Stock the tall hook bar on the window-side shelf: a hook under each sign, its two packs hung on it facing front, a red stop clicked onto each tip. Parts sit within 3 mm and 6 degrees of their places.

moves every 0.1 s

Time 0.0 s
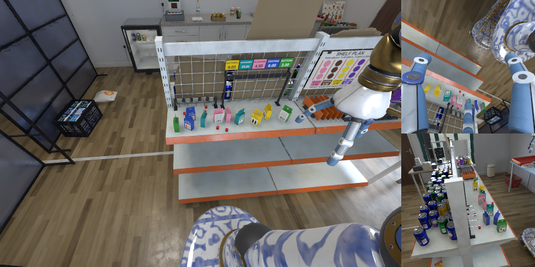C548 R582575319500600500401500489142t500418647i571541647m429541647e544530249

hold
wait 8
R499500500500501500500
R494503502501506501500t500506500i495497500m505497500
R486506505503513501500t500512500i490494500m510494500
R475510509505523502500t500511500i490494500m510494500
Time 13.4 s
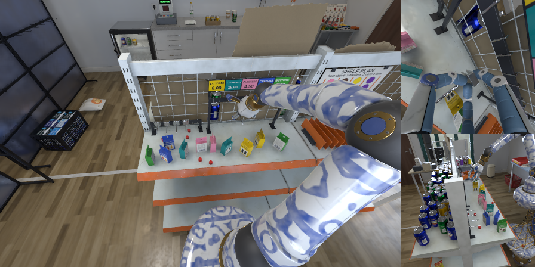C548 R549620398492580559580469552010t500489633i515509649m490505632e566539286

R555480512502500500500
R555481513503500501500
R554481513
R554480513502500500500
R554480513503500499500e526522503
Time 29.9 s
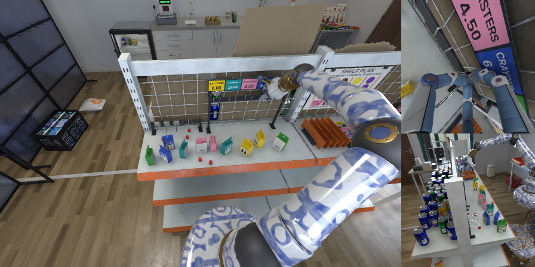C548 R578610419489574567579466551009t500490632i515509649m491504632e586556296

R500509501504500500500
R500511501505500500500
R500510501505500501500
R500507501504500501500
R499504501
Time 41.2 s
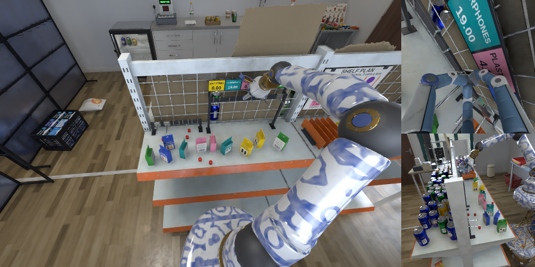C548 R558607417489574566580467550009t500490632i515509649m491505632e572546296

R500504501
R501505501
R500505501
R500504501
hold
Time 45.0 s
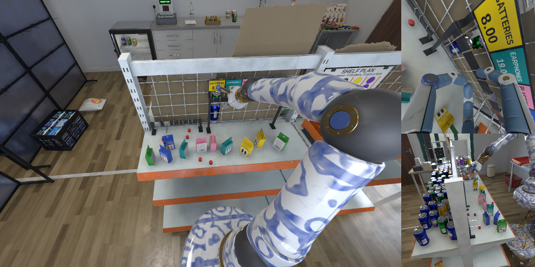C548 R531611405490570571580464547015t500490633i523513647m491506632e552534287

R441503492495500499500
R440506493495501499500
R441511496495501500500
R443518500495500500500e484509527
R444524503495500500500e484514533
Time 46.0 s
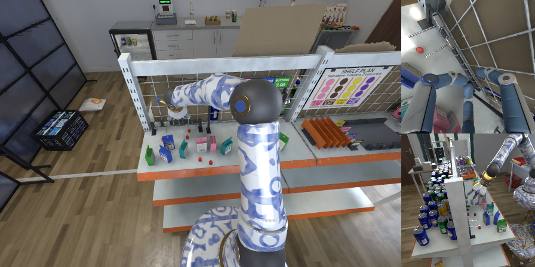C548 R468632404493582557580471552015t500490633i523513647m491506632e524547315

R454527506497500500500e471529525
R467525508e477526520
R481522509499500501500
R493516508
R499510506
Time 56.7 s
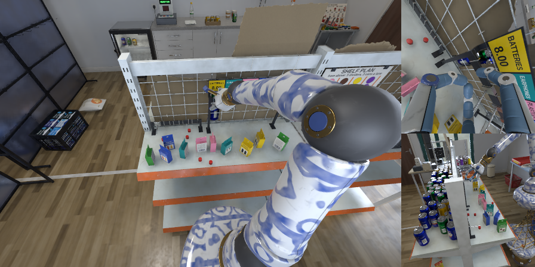C548 R517611402486569571581467548015t500490633i523513647m491506632e546533286

R445512495495501499500e474500513
R446517500496501499500
R445519502496500499500
R444520502496500499500
R445520503496501499500
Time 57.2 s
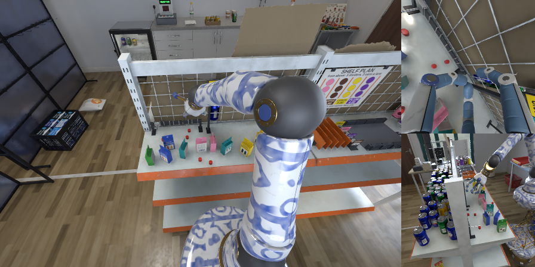C548 R487622402489576564581470550015t500490633i523513647m491506632e532536298

R445520503496500498500
R445520502496500499500e476520530
R445520502496501499500
R445520503496500499500
R445521503496500499500
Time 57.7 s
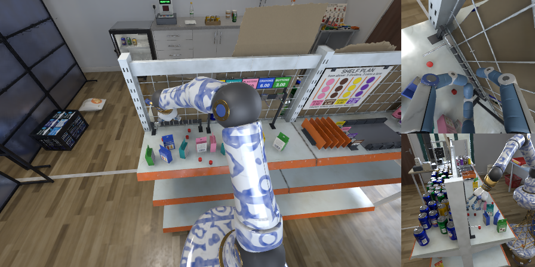C548 R456633404492581557581472552015t500490633i523513647m491506632e517548314

R451521504497500500500
R457521505497500500500
R470520507
R483519509
R494513507
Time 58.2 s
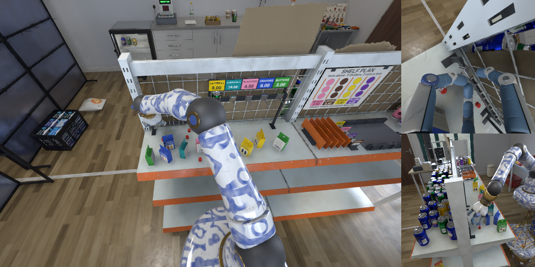C548 R439645407493584554581473553015t500490633i523513647m491506632e503563323

R499508505
R500503503500500500500
R500501501
hold
hold
hold
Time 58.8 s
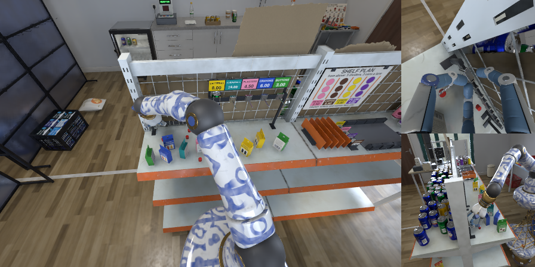C548 R439646408493584554581473553015t500490633i523513647m491506632e502565325

R501503501
R500507502500500501500e503504505
R500510502
R501511501
R500510501500499500500
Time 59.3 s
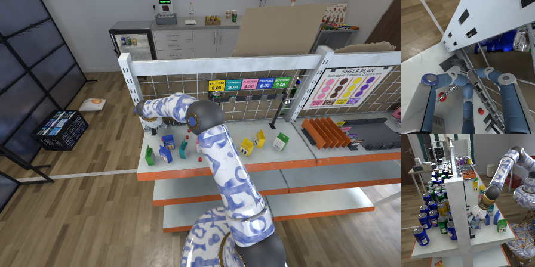C548 R439651409492584554581474553015t500490633i523513647m491506632e502567326

R500507502
R500504503
hold
R500501503
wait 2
Rt500499501i494496501
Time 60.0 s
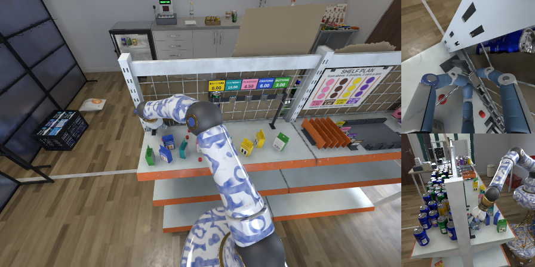C548 R439653409492584554580474553015t500490632i523513647m491505632e501568327

hold
Ri493496500
Ri491495498
hold
Ri491495498
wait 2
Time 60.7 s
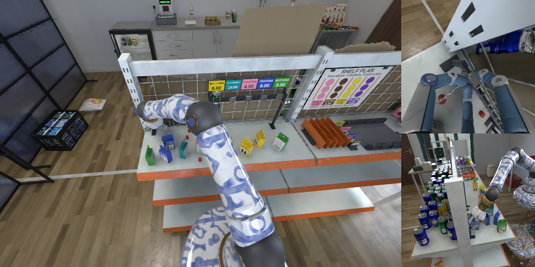C548 R439653410492584554580474553009t500489632i515509649m491504632e501568327

hold
R500494502
R500487502
R500479502
R500476502
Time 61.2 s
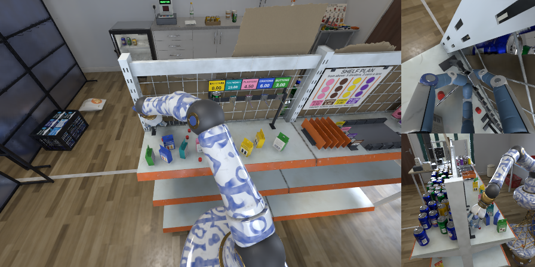C548 R439646410492584554580474553010t500489632i515508649m490504632e502566326

R500479502
R502483501
R508487498
R518488496
R533484493501500500500
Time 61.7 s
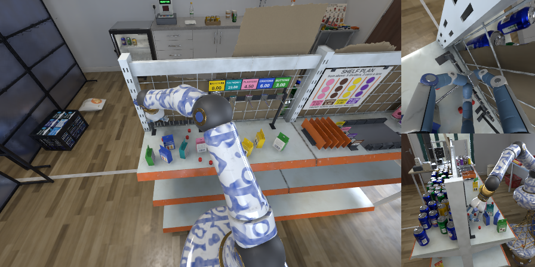C548 R445638409492584554580474553010t500489633i515509649m490504632e506561324

R545479490502500500500e533468481
R552476488502500500500e536467476
R555475488502500500500e535468472
R556475489502500499500e533471470
R555475491502500499500e530476469
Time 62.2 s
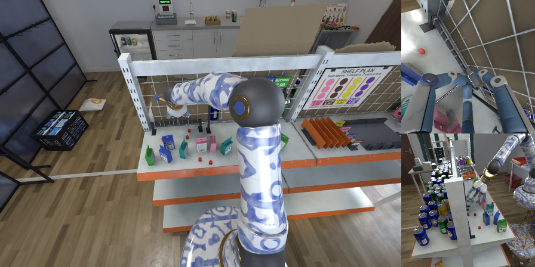C548 R474625403491580559580471552010t500489633i515509649m490504632e524543309

R555475495502500500500
R556474499502500500500
R557474503502500499500
R556474505502500499500
R554475506502500500500
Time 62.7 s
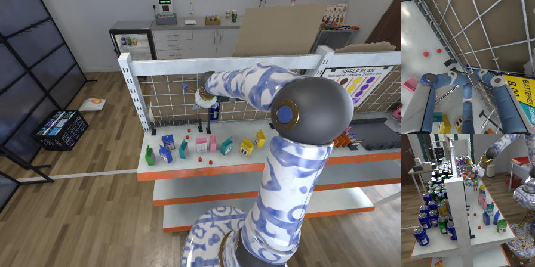C548 R504610403491577563580468551010t500489633i515509649m490504632e537534294

R550478507502500500500
R538485510e517501497
R524493514501500499500
R511499513
R502501509
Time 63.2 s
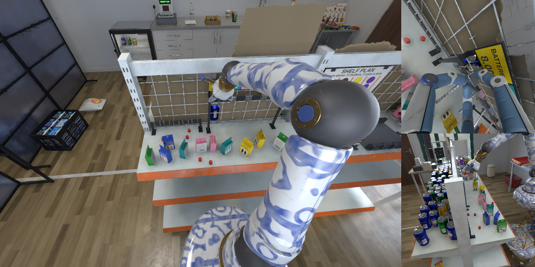C548 R519605409491576564580466550010t500489633i515509649m490504632e545535293

R500501505
hold
hold
hold
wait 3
R499503502501499503500
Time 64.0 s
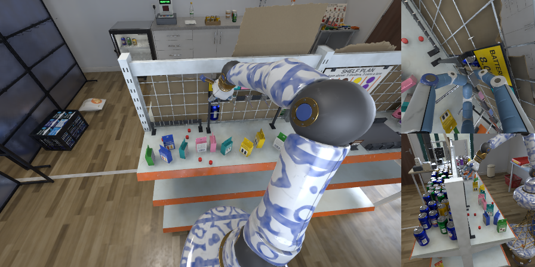C548 R519605410492576565580466550010t500489633i515509649m490504632e545535294

R499506505502498505500
R500506505
R500504504
R500502504
R500501505
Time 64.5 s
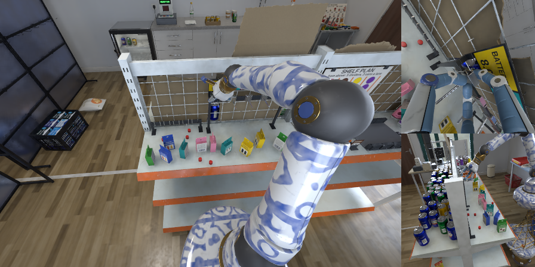C548 R519608413487574566580469551010t500489632i515509649m490504632e548537297

R500502504
R500504502
R500505502
R500505501
R500504501
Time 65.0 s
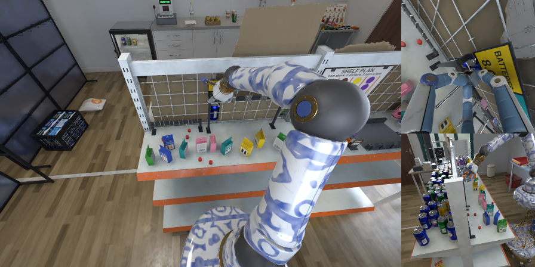C548 R519610413487574566580469551009t500489632i514509649m490504632e547537298

hold
hold
hold
hold
R500502502502500500500
R500505501503500500500
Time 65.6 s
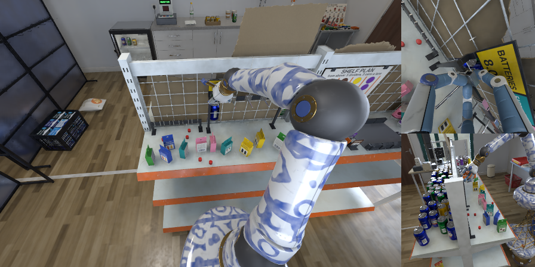C548 R519611413487573567580468551009t500489632i514509649m490504632e547537298

R500508501504500501500
R499511501505500501500
R499509501505500500500
R499507501504500500500
hold
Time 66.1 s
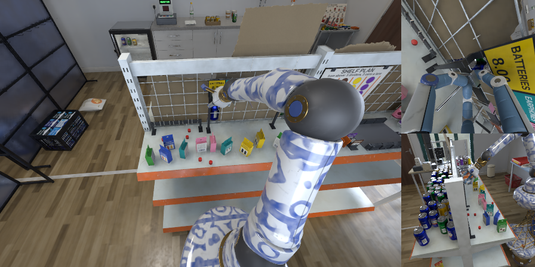C548 R518615413486568572580465548009t500490631i514509649m490504631e545537297

hold
hold
Ri507504500
Ri506504499
Ri506504499
Ri506504500
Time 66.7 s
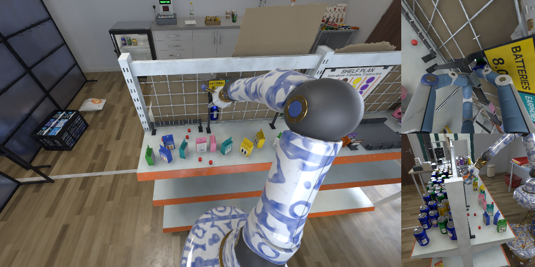C548 R518615413486568572580465548013t500490631i520513648m490504632e544536297

Ri503501501
Ri500500501
hold
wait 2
R501498501502500500500
R501495500504500501500
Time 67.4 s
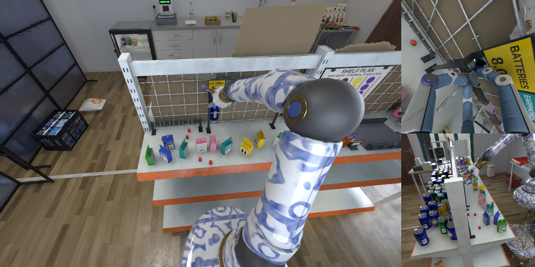C548 R518614413486566573580464547015t500489632i521514649m490504632e544536296

R501491495504500501500
R501488489502500500500
R501490483i500500499
R502494482i501500498
R501497489
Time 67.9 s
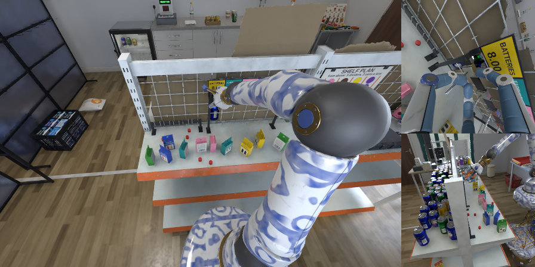C548 R519609406486564576581463546015t500489633i521513648m491506632e543533288

hold
Ri501500499
Ri501500499
R500500498t500489500i498498490m490505500
R496497492499501500500t500484500i504501488m485508500
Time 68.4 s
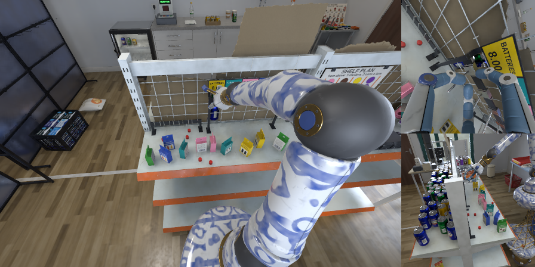C548 R519610405486565575581463546021t500483633i520512642m487508632e543533287

R489493485497502500500t500481501i508504490m482510502
R478490474493504500500t500484505i513507501m483510508
R468491466490506500500t500484512i515509511m485509513
R458498464488508499500t500488511m491505510
R451505467486509498500m494503506
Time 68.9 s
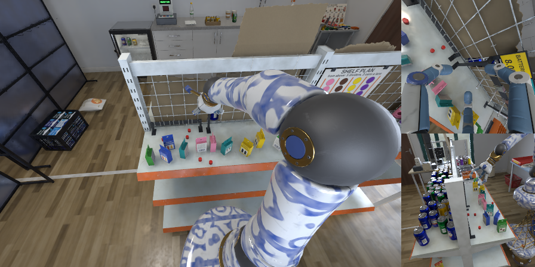C548 R502607389494576565585470543070t500458645i538522646m464521645e533530277

R449510470485511498500e498504519
R447513471484511499500e499507532
R446513472485511498500t500499500e493511540
R445514471485511497500
R445514471486512497500
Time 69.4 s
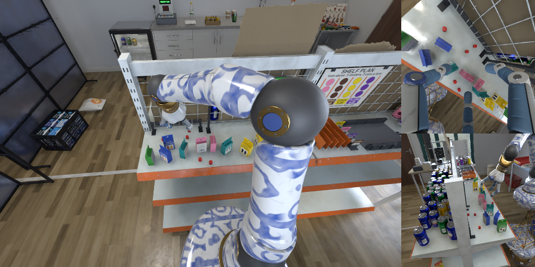C548 R473614372509591541592477531072t500456646i539523647m462522646e529534293

R445514471486512496500
R446515472487512495500
R446515473487512495500
R448518477488511495500e450539531
R451523483489511495500
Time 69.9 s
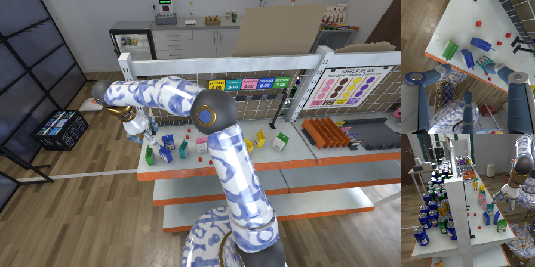C548 R444623357525596514595473516072t500456646i539523647m462522646e506551314

R459530495491509496500
R467533505493506497500
R481526509496504499500
R492517509499502500500
R499507505
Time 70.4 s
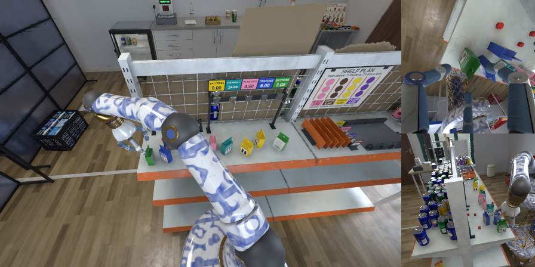C548 R432637358530595502595470509072t500456646i539523647m462522646e486572320

hold
hold
hold
hold
R500504501
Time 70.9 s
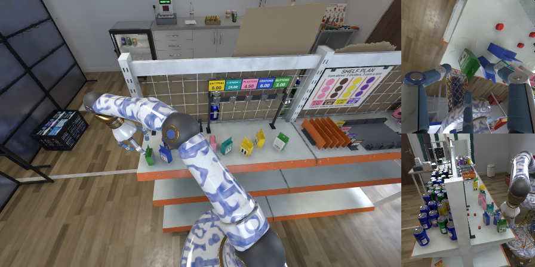C548 R432637359529596503595470509072t500456646i539523647m462522646e486572320

R500510501
R499517502500500501500
R499522502500501501500
R500524501
R500522500
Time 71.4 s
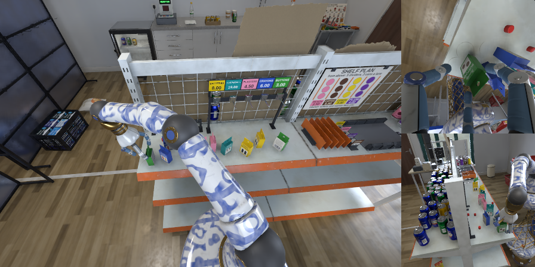C548 R432648359529596502595471508072t500456646i539523647m462522646e486575322

R500515500e502506505
R500509500
hold
hold
hold
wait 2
